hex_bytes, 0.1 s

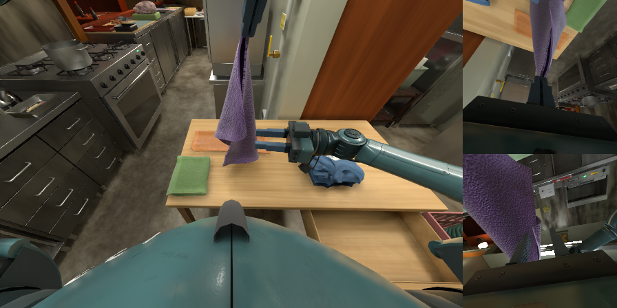R 76 283 302, -98 7 17, -17 -2 -99, 39. L 32 61 370, -12 83 55, -99 -5 -14, 3. Base. Head 0 49. Camera 1349, 0 75 66, 100 0 0

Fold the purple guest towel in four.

8007EF8047C57FF7FEA51800800800800800800FFF800800800800800
